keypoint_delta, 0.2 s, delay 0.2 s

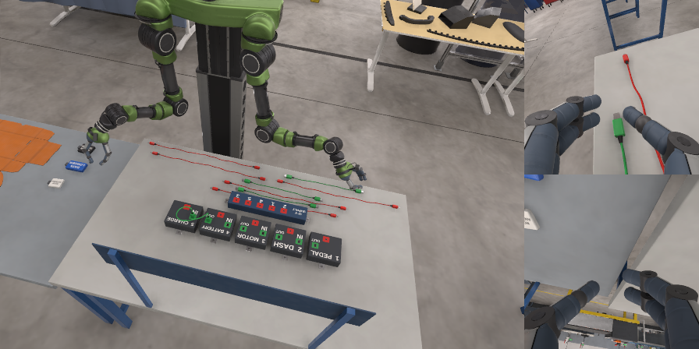R -663 1096 918, -12 81 -57, 98 19 6, 27, tips 0 -23 146, 12 21 147, -12 21 146. L 567 1119 889, 83 55 -12, -34 32 -89, 25, tips 0 22 146, 12 -20 146, -12 -20 146. Base. Camera 1203, 6 78 63, 100 -8 0

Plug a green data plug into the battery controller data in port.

R500500500495499500504501500t500500500i500500500m500500500 L499507501498501495502498503t500500500i500500500m500500500 B500500500
